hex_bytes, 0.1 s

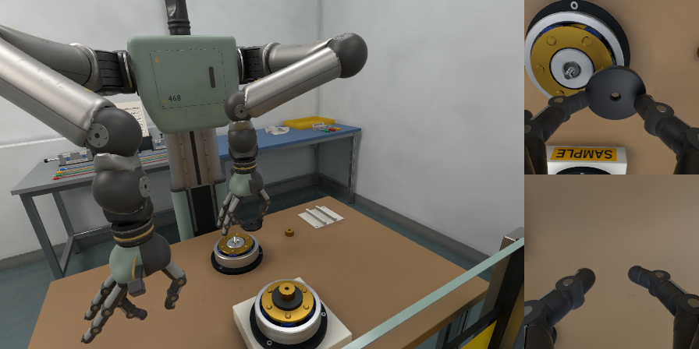R -216 379 363, 0 100 0, -91 0 -41, 29, tips 0 -24 145, 23 100 131, 0 23 146, -23 102 129. L -57 381 653, 1 100 -1, 91 0 41, 38, tips 0 30 144, 23 -82 143, 0 -26 146, -23 -82 143. Base. Camera 494, -2 36 93, 100 6 0

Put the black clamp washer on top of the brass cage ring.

7FF805801800800800C49800800800800800800800800800800800800813750839800800800D068007ED7F980080C8068008137F380080C805800800800
